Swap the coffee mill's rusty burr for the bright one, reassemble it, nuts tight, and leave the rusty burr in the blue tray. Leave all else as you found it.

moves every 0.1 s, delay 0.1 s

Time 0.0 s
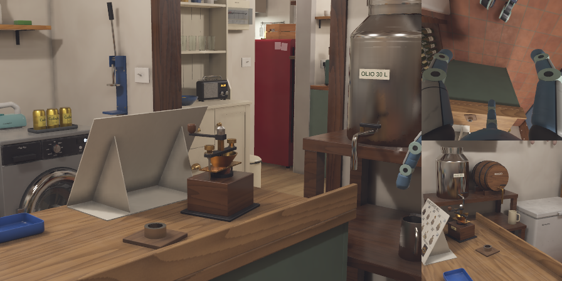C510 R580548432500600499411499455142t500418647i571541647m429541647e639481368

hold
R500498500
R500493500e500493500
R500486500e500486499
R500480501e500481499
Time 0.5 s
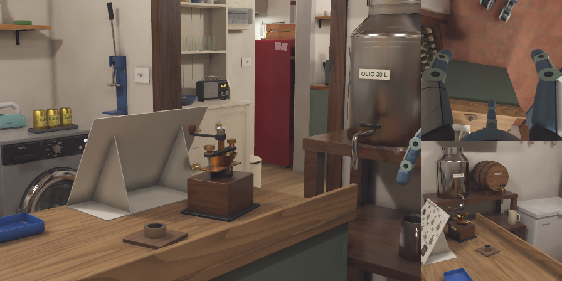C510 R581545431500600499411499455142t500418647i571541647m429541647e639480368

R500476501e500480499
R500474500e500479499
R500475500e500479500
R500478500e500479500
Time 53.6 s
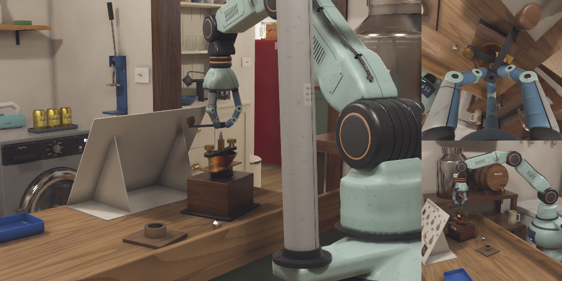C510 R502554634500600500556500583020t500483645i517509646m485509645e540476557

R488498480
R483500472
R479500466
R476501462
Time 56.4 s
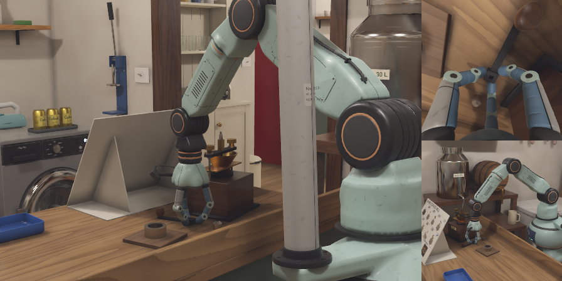C510 R483611602500600500559500581026t500480645i519511646m482510645e523486556

Rt500490501i509506501m491505501
Rt500493501
Rt500497501m497502501
R500500500i503502501
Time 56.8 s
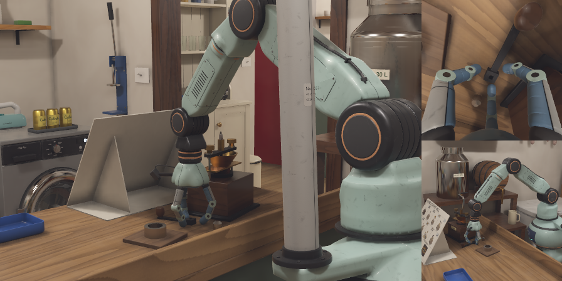C510 R483611603500600500559500581047t500469646i528516646m473515646e523486556

Rt500498501
hold
Rt500499500m499501500
Ri501500500
hold
R500499500i501500500
R500491500i499500500
R500481500500501500500
R500467500500506500500i499499500
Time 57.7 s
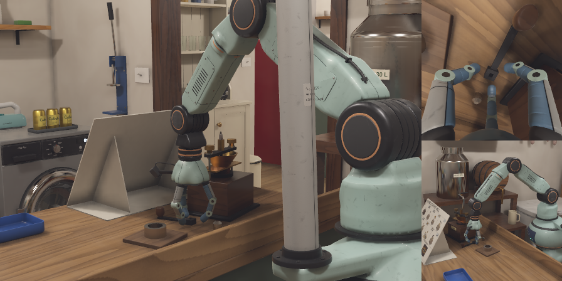C510 R483608603500600500559500581049t500468647i529517647m472516646e523485555

R500456500500511500500i499499500
R501449499500514500500
R501447499500517500500
R500446500500518500500
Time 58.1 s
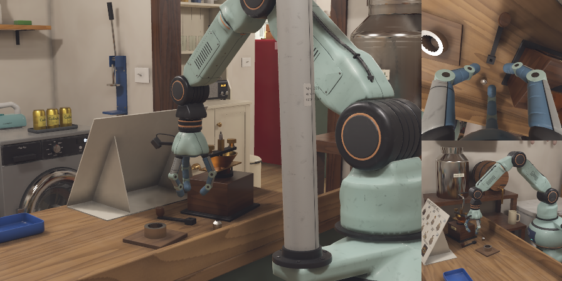C510 R483589602499600501572500570048t500468647i528516647m472516646e528476550

R501446502499518500500
R504447506499520500500
R508450512499521499500
R515457522500522499500
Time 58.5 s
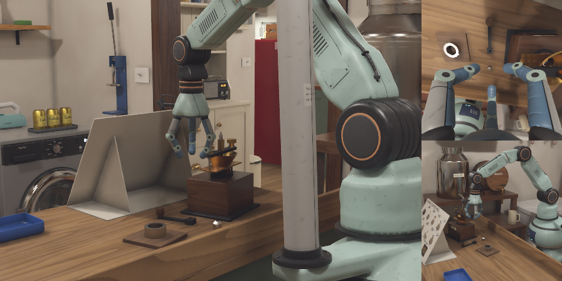C510 R484565604499600500589501546048t500468647i528516647m472516646e534467543

R520465532500523500500
R525477539500523500500
R528487544500521500500
R529495546500519500500
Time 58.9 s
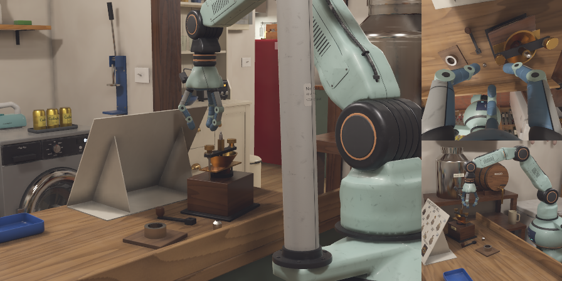C510 R494551619499600500599501513048t500468647i528516647m472516646e539467546

R529499546500518499500
R529501545500517499500
R528501543501517500500
R524501537501514500500
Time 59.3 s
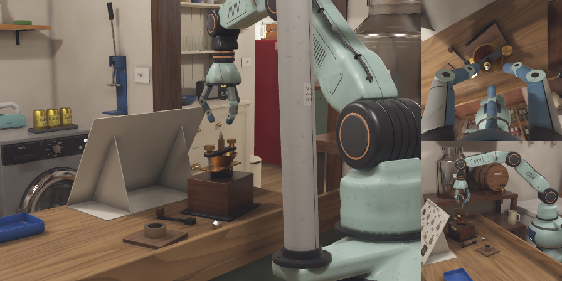C510 R506551639500600500599500486048t500468647i528516647m472516646e541477559

R518502528501511500500
R510508517500507500500
R504512508
R501509503
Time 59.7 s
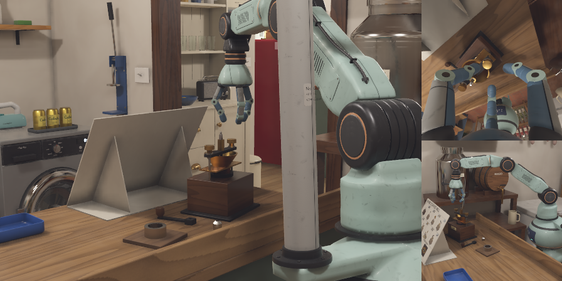C510 R513553649499600499596500472048t500468647i528516647m472516646e543487568

hold
R500500499501500500500
hold
R500500500
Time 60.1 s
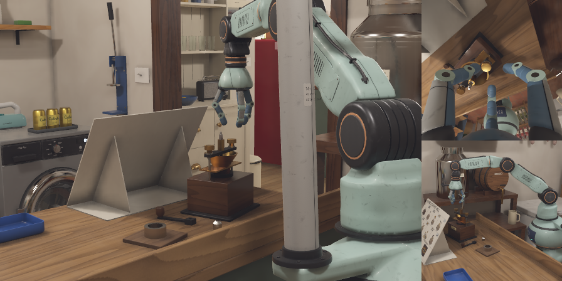C510 R513555650499600500596501472048t500468647i528516647m472516646e543487568

Rt500487500i510506500m490505500
Rt500471501i519511502m480511502
Rt500476501i519511502m480511502
Rt500474497i520511499m480511499
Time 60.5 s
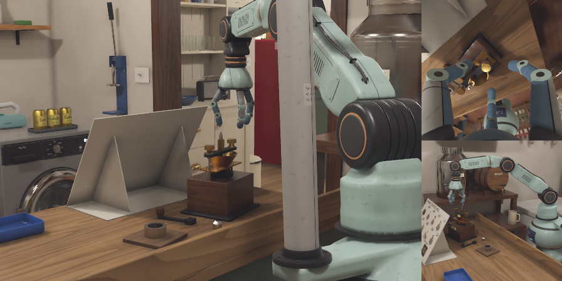C510 R513555650500600500596501472082t500447648i540523648m459523648e544487568

Rt500471493i520512497m480512497
Rt500473492i520512496m480512496
Rt500480493i519511494m481511494
Rt500487495i519511492m481511492
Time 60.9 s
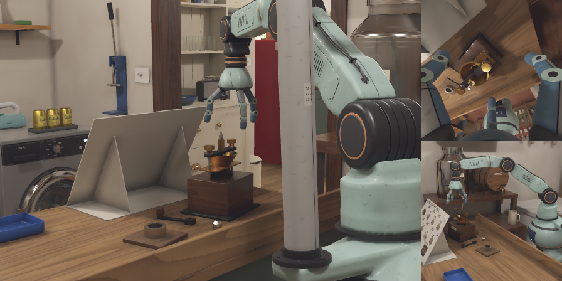C510 R513555650500600500596501472141t500414641i565537646m435538645e544487568

Rt500490496i518511490m482510490
Rt500491496i514508492m486508492
Rt500492495i510506494m490506494
Rt500490493i507504496m493504496
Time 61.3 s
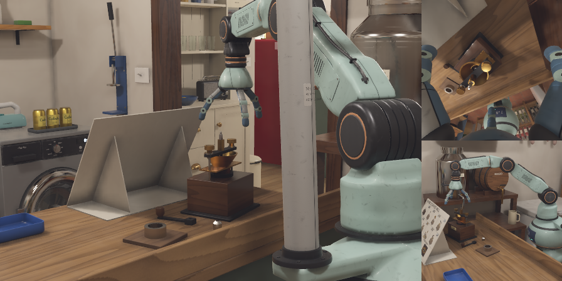C510 R513555650500600500596501472142t500400635i585549636m414549635e544487568

Rt500490492i506503496m494504496
R500501500i506503495m494504495
R500508500i506503496m494504495
R499517500500500499500i505503496m495503496
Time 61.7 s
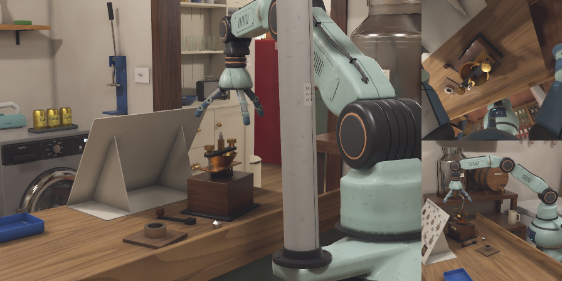C510 R513555650499600500596501472142t500389627i591553632m406554630e544487568

R499527500i505503496
R499534500
R500536500
R500536500
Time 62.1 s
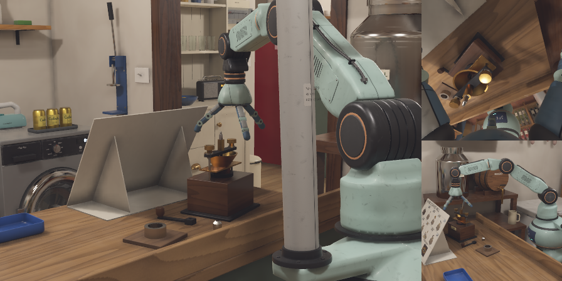C510 R513568650501600500596499472142t500389626i598556627m402557627e543489569

R500537500
R500536501
R500531501
R500525500
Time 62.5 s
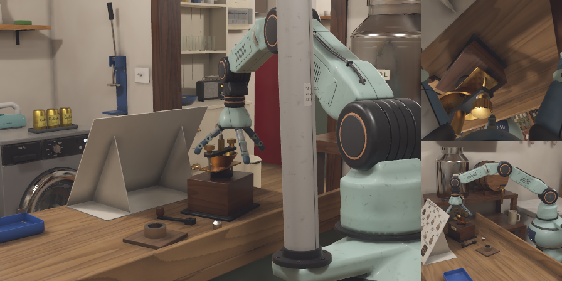C510 R513583650501600500596499472142t500389626i598556627m402557627e542494572

R500518499
R500512500
R500509501
R500511500
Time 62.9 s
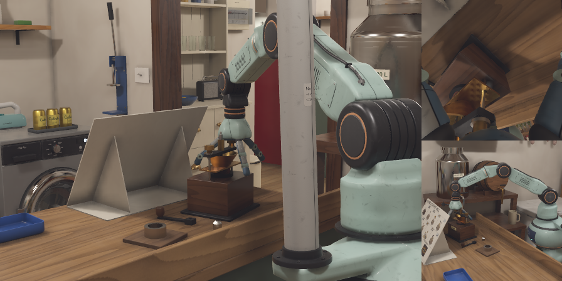C510 R513590650500600501596500472142t500389626i598556627m402557627e541497573

R501512500
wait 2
R501519500
R500525500499499500500
R500526501499492499500
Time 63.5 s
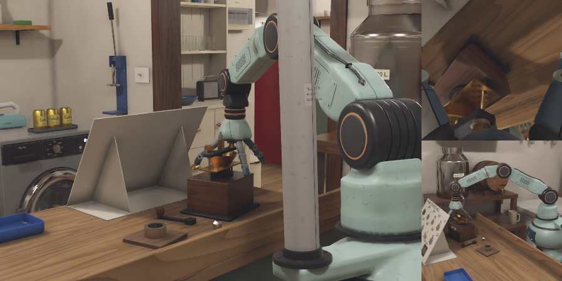C510 R512590650500600501596501471142t500389626i598556627m402557627e541497574

R500526502499485498500
R499526502499482498500
R499526502499482498500
R499526502500481498500
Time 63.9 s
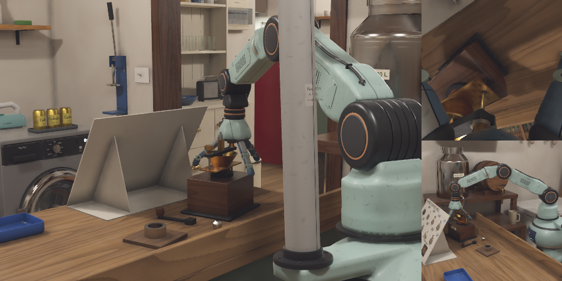C510 R512590650499600500599501488142t500389626i598556627m402557627e541499574

R499526502500481498500
R498526502499481498500
R498526501499482498500
R499526501500489499500
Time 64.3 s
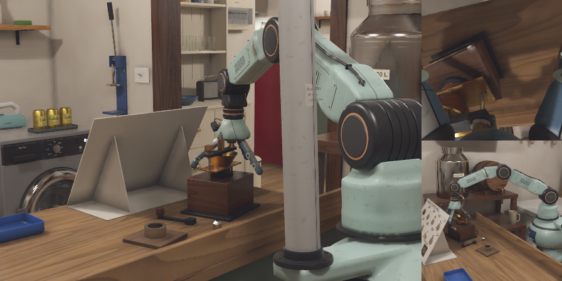C510 R511590650499600500599501515142t500389626i598556627m402557627e541499575

R500526501500496499500
hold
hold
R501516501
